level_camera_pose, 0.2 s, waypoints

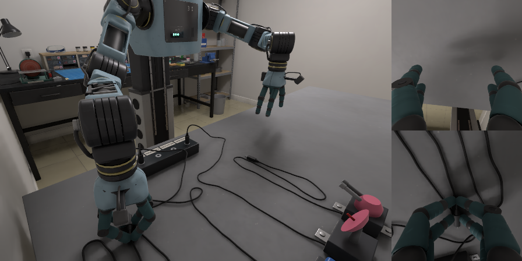R -122 336 270, 0 100 0, -94 0 -33, 0, tips 19 -8 128, 19 6 128, -19 12 130, -19 -11 129. L 280 252 731, 0 100 0, -63 0 -77, 112, tips 19 66 131, 19 -66 131, -19 -66 131, -19 66 131. Base. Camera 349, 0 43 90, 100 -1 0
R470584318500600500406500467000t500500500i500500500m500500500r500500500 L570563433500600500437500423112t500500500i500500500m500500500r500500500 B500500500

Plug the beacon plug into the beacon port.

R470585318500600500406500467000t500511495i500483491m500476488r500523488 L570563432
